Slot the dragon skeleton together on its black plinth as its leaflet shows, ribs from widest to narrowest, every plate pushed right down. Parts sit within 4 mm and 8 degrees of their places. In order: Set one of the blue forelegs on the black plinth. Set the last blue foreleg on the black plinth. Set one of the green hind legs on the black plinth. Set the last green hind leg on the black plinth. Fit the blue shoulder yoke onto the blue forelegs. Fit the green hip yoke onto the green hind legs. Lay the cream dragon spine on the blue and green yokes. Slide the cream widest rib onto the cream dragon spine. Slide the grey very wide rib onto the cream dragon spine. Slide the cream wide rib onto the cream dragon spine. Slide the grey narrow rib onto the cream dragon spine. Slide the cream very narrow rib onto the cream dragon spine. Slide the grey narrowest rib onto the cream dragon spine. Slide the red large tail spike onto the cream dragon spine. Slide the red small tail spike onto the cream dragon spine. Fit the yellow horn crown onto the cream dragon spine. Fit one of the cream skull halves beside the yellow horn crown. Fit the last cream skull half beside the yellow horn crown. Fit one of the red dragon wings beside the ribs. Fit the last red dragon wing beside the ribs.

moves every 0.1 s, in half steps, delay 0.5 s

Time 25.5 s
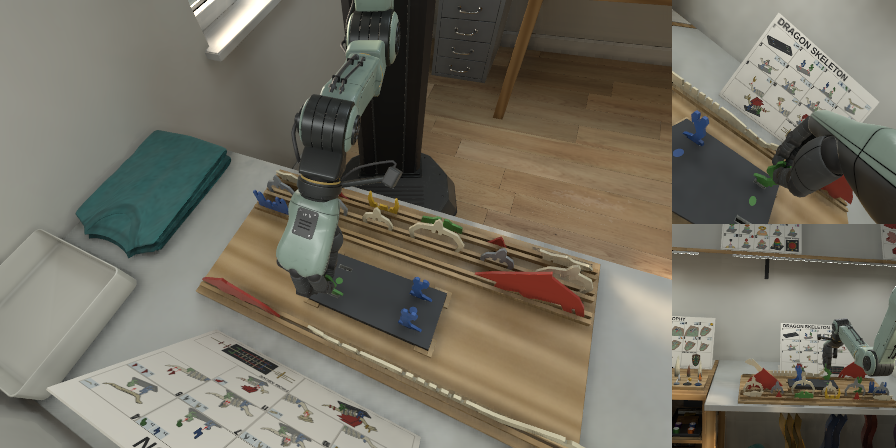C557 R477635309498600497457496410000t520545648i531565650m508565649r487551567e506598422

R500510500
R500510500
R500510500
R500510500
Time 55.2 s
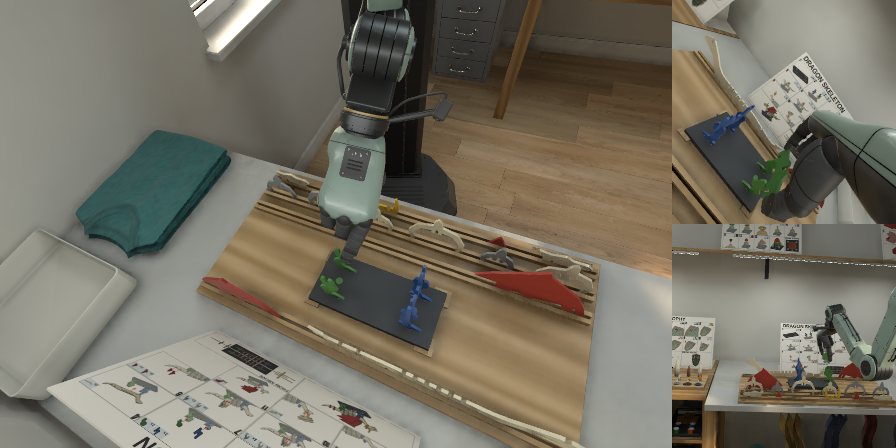C557 R489618321480598505471499404053t520506649i519604650m508554575r487551568e512600425

hold
hold
hold
R500504498
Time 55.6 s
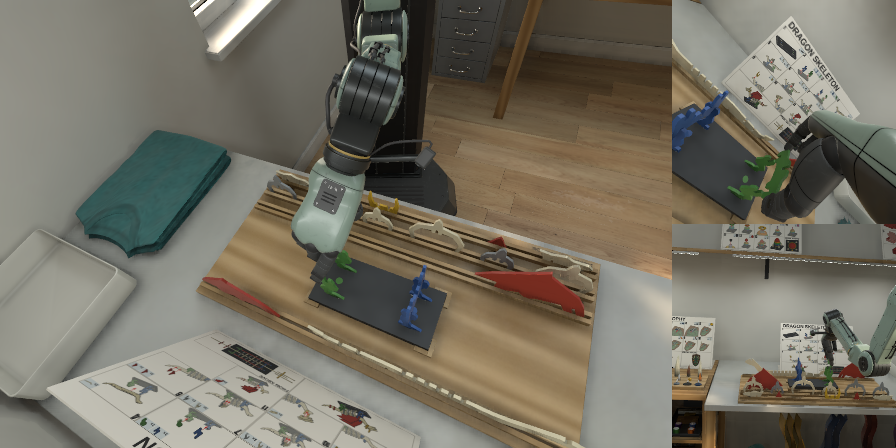C557 R481626316480598509456499410053t520506649i519604650m508554575r487551568e511598421

R500506498
R500508498
R500510500
R502510500
R502510500
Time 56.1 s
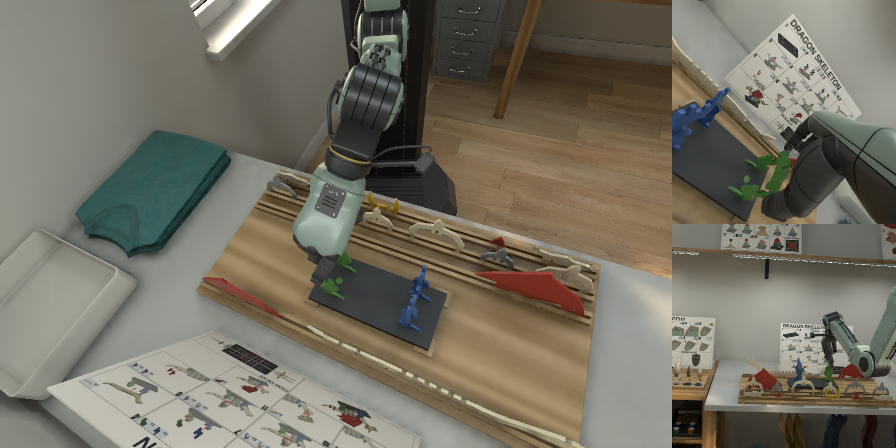C557 R481628316480598508456498410053t520506649i519604650m508554575r487551568e511598422

R500510500
R500512500
R500512500
R500510502
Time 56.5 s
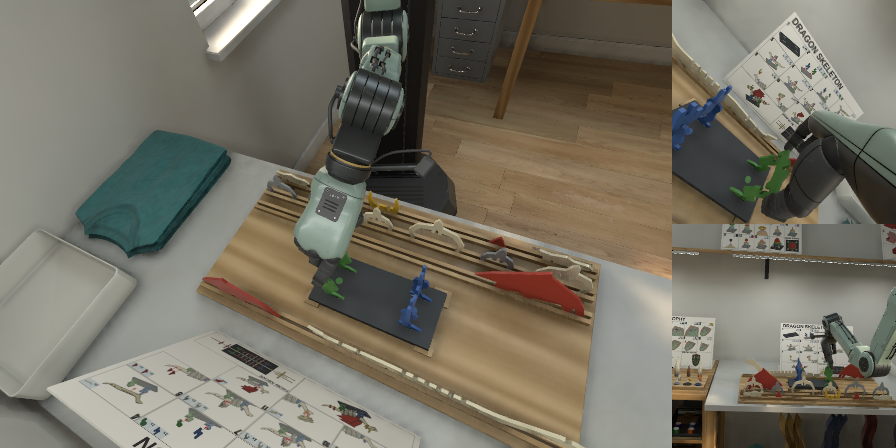C557 R481630316480598508456498410053t520506649i519604650m508554575r487551568e511598422

R500510502
R500510500
R500510500
R500512500
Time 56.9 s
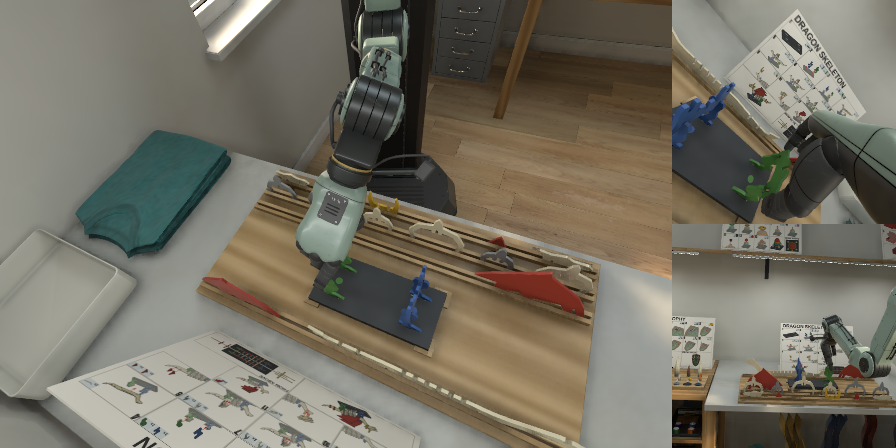C557 R481632316480598508456499410053t520506649i519604650m508554575r487551568e511599423

R500512500
R500510500
hold
hold
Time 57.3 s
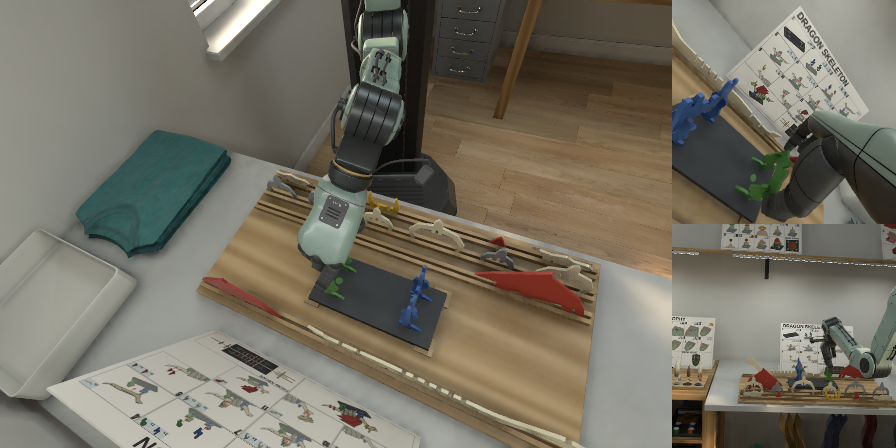C557 R481634316480598508456498410053t520506649i519604650m508554575r487551568e511599423

hold
Rt500509500i501491500
R500500502t500503500i500497500
Rt500499500i500501500
